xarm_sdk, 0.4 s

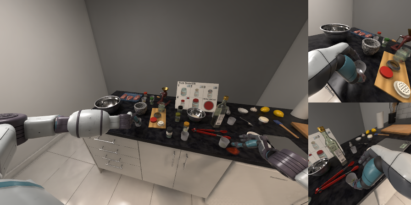R 724 -304 1021, 48 56 -68, 76 -64 1, 73, tips 21 11 153, 30 105 155, 6 104 155. L 692 394 988, 54 -29 -79, -49 -87 -2, 46, tips 22 -24 154, 30 -90 155, 6 -91 155. Base. Camera 133 33 1556, 80 31 -51, 37 -93 0
right.set_servo_cartesian([724.4, -304.2, 1021.4, 179.4, -47.4, 50.3])
right.set_gripper_position(521)
right.move_thumb(20.9, 11.3, 153.2)
right.move_index(29.9, 104.6, 154.8)
right.move_middle(5.8, 104.5, 154.6)
left.set_servo_cartesian([691.7, 394.5, 988.3, -178.7, -37.9, -30.4])
left.set_gripper_position(330)
left.move_thumb(22.0, -23.9, 153.7)
left.move_index(29.6, -89.8, 154.7)
left.move_middle(6.3, -91.4, 154.7)
base.move(0.0, 0.0, 0.0)

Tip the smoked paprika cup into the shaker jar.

right.set_servo_cartesian([725.7, -304.4, 1021.3, 179.4, -47.4, 50.3])
right.set_gripper_position(523)
right.move_thumb(21.0, 11.1, 153.2)
right.move_index(29.9, 104.8, 154.8)
right.move_middle(5.8, 105.3, 154.6)
left.set_servo_cartesian([688.6, 395.2, 955.4, -179.1, -38.2, -30.1])
left.set_gripper_position(313)
left.move_thumb(22.3, -26.0, 153.4)
left.move_index(29.6, -88.2, 154.3)
left.move_middle(6.3, -91.0, 154.6)
base.move(0.1, 0.0, 0.0)
